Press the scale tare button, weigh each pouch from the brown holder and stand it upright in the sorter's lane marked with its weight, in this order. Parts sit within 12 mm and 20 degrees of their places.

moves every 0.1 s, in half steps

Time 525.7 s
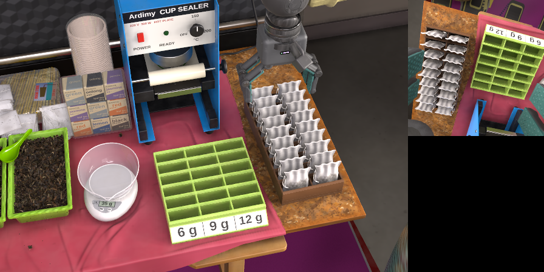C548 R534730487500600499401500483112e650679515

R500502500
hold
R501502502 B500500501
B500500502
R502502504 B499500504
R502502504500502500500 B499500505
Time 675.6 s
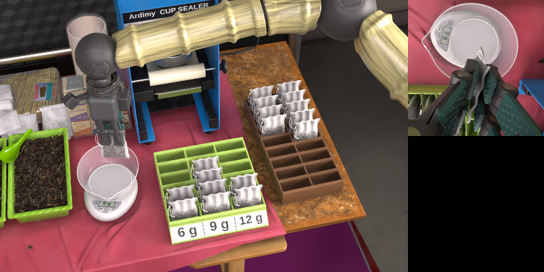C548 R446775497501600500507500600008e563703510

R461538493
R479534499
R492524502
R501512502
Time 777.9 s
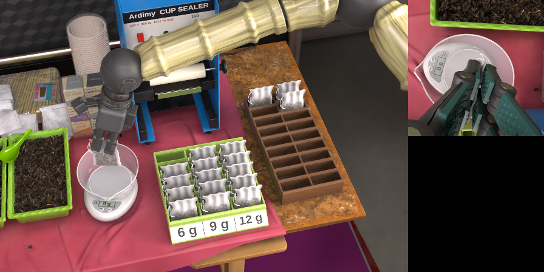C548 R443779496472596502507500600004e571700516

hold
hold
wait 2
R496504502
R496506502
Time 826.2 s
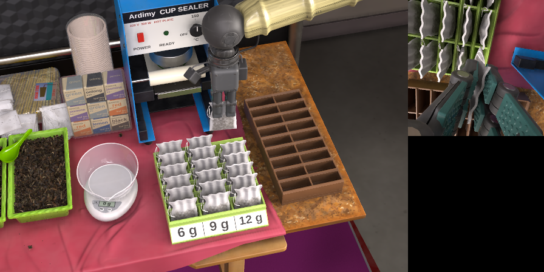C548 R506772515500600500492500600008e618696536

R391504470500508500500
R388502469501506502500
R391502470499508503500
R392502472499508503500e430506473
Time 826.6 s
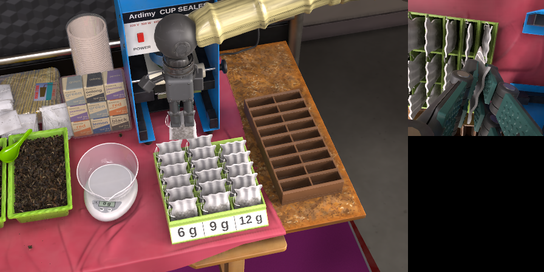C548 R483772508501600500497500600008e596695527

R390504473501508502500e431508470
R389504471501508502500
R393504471501506502500
R399506473501506502500
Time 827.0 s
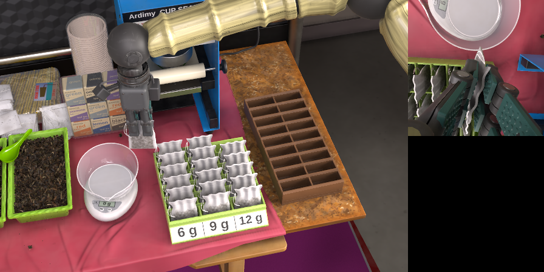C548 R461772502501600500502500600008e574697517

R412516477501506502500
R426524482501506502500
R445532490
R463536494501502502500
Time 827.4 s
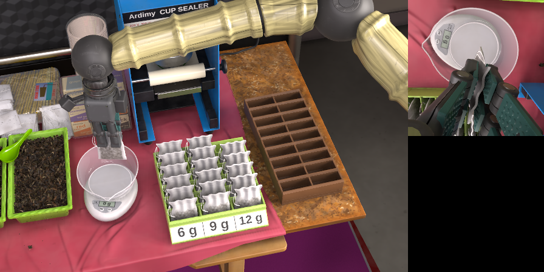C548 R445776497501600500506500600008e560703508

R481532498
R494522501
hold
R503504505
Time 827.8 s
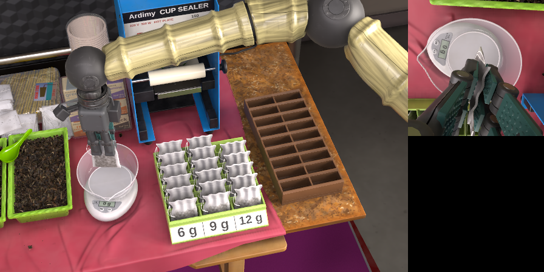C548 R442781496500600500507500600008e559705508

hold
hold
hold
hold
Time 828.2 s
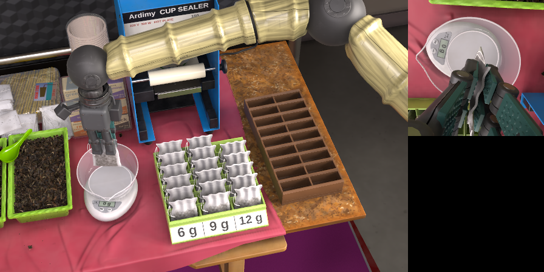C548 R443781497500600500507500600008e561704510

R500504500
R499504498
hold
hold
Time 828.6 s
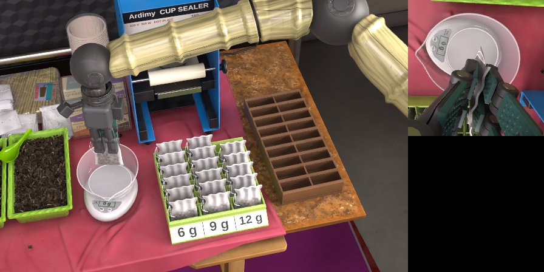C548 R444780497499600500507500600008e560704509

hold
hold
R491524496
R494540496
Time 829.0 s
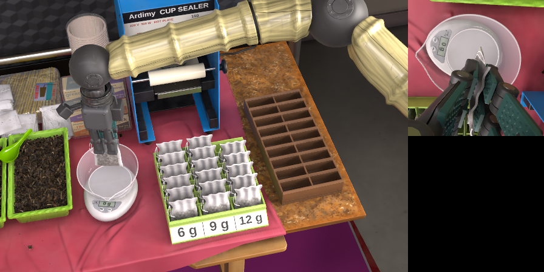C548 R443782497500600500507500600008e558706508

R496548502
R499546503
R500536500
R500526500
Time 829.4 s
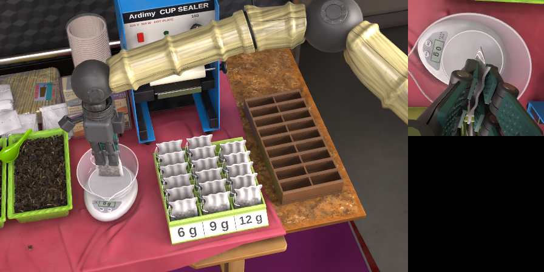C548 R443791497500600500507500600008e558709509

R498514501
R498508501500500500518
hold
hold
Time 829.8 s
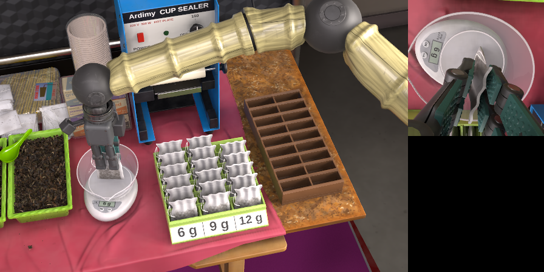C548 R443792497500600500507500600024e558710510

hold
hold
R497504499
hold
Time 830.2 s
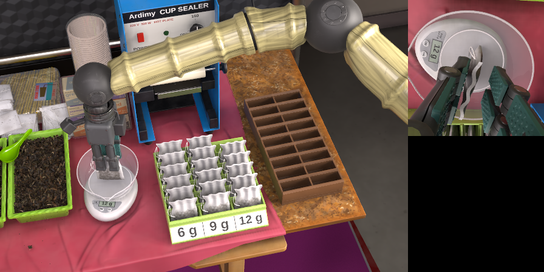C548 R444792497500600500507500600026e558710510

hold
hold
hold
hold
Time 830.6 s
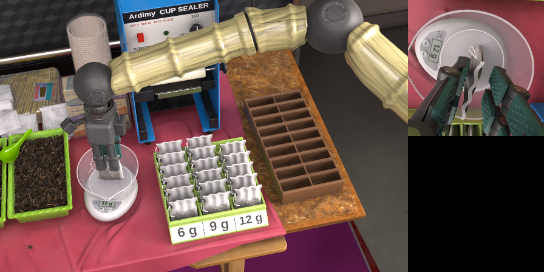C548 R444792497500600500507500600026e557710509

hold
hold
hold
hold
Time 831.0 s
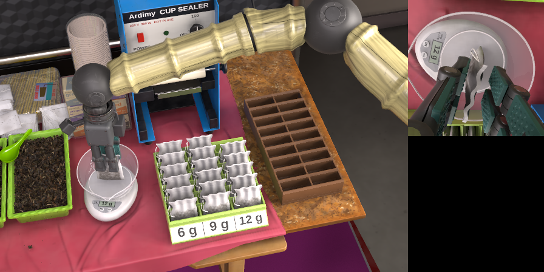C548 R443792497500600500507500600026e557710509

hold
R498502501500500500480
hold
R497504499
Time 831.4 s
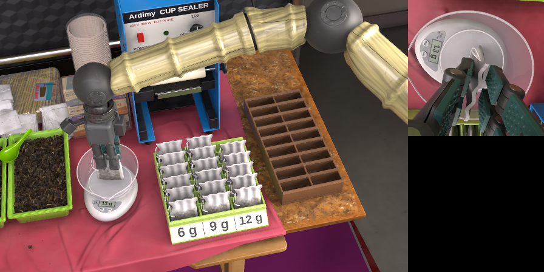C548 R444792497500600500507500600013e558710509

hold
R495496498
R495474498
R502450499
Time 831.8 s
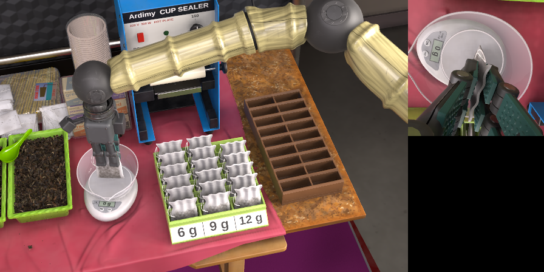C548 R443790497500600500507500600009e557709509

R514432506500498500497
R536434513500494500500
R563450522500492500500
R587470530499490498500
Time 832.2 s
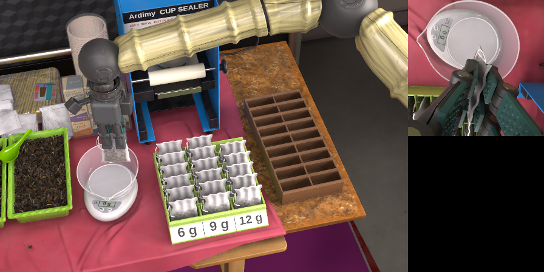C548 R450777499499600501503499600008e567701513

R602488538499490498500
R610498541500488500500
R612502540499488498500
R609502539499488498500
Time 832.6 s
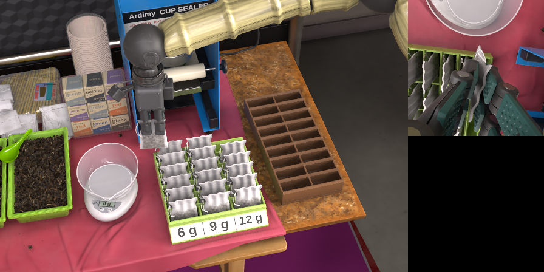C548 R473774506499600501494499600008e589697526

R605506534499488498500
R599508531499488498500
R590510528500488496500
R586508524500488496500
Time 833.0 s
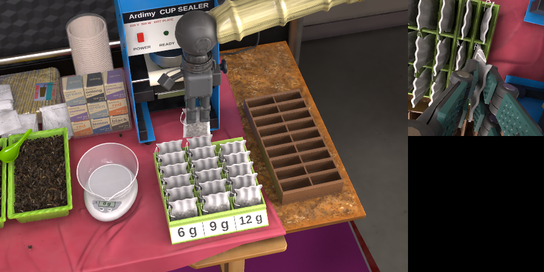C548 R496774514498600500486500599008e610698534

R584504525501488497500
R570506527501492497500
R546508519499494498500
R522504507
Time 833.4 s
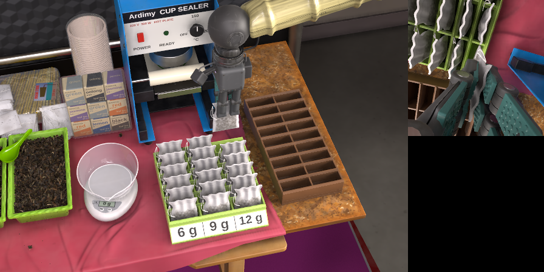C548 R511775519499600500479500598008e625700539

R507502501
R501504502501500497500
hold
hold
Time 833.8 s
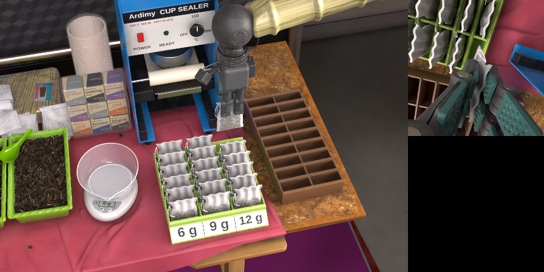C548 R513775519499600500478500598008e627700539

hold
R496502500
R493502499
hold
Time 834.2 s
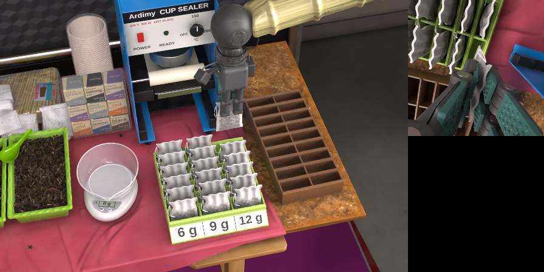C548 R512775519500600500478500598008e626700539

hold
hold
R498522501
R501540502
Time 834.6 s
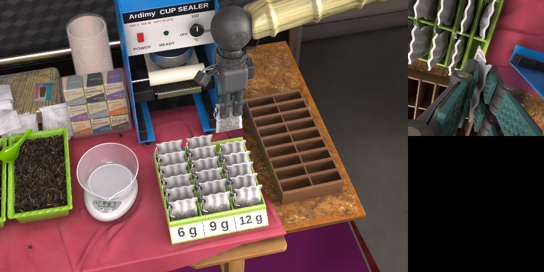C548 R512777519500600500478500598008e626701539

R501554502
R498554501
R497548499
R497540499
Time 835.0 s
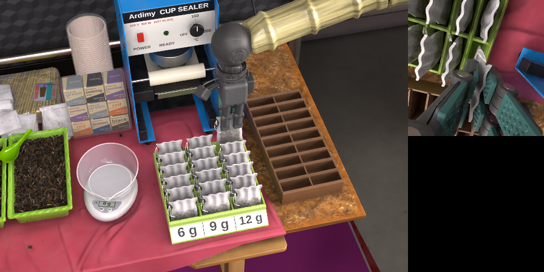C548 R513787519500600500478500598008e625704540

R497534499
R497536499
R496542500
R498544501
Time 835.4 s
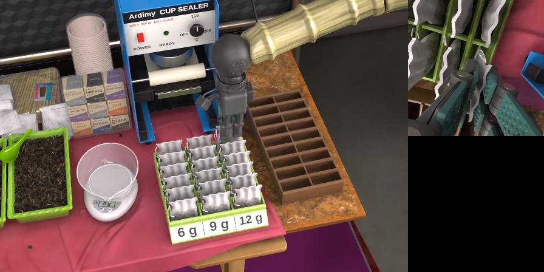C548 R513795519500600500478500598008e623707541

R498536501
R497528499
R497516499
hold
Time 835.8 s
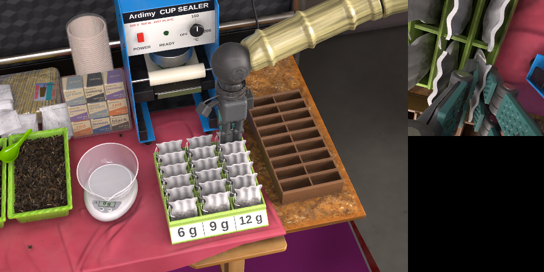C548 R513799519500600500478500598008e622708541

hold
R497504499500500500512
hold
hold
hold
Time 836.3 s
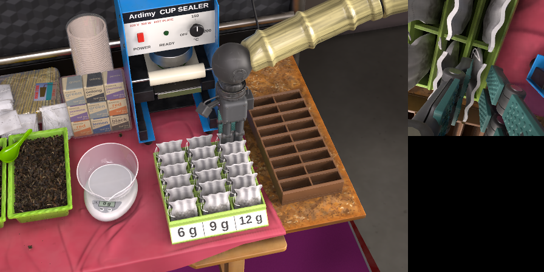C548 R513800519499600500478500598020e622709541

R496490502
R498468501e536498504
R497440499e539490502
R496418496
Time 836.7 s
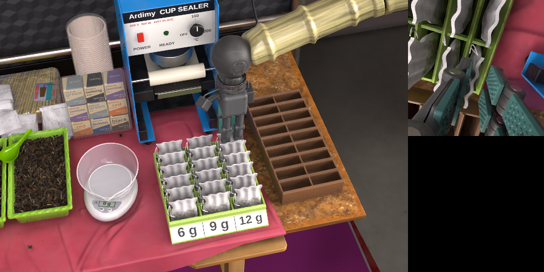C548 R513793519499600500478500598020e624707541

R486410485499500498540
R471416465499500498540
R454430445500500500540
R441446431502500499540
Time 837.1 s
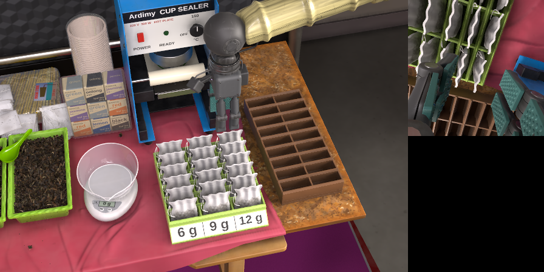C548 R507774513499600500478500598060e620698537

R432454423502500499540
R430460419
R432458418
R432458418
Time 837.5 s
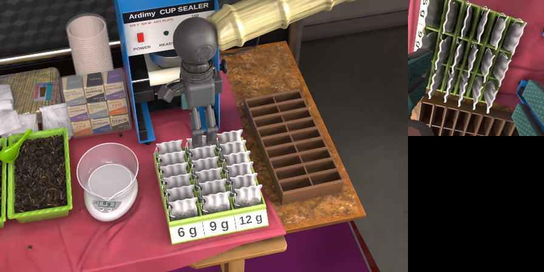C548 R493764496500600501478499598100e603690528

R434462423498500501500
R441468431
R454476449
R468484464e497494495
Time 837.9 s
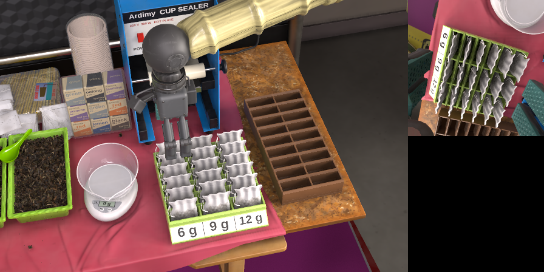C548 R481756482500600500478500598100e590685519

R481494480
hold
hold
R497502499
hold
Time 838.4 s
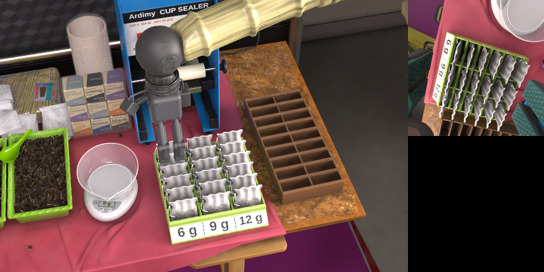C548 R479755479499600500478500598100e588685518

hold
hold
R498504501
hold
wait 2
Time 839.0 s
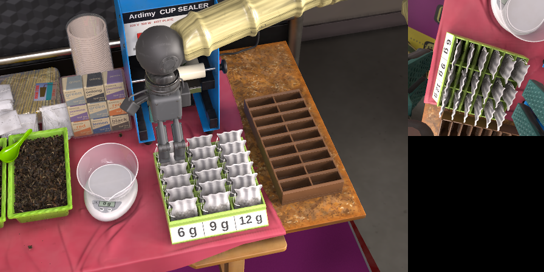C548 R479755479499600500478500598100e588685518

hold
hold
hold
hold
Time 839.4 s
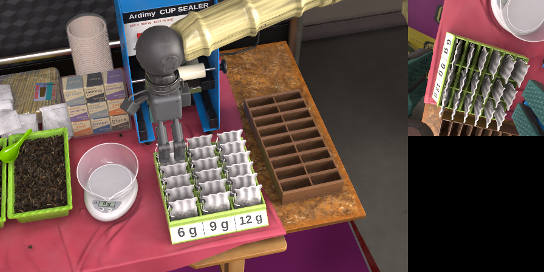C548 R479755479499600500478500598100e588685518

done
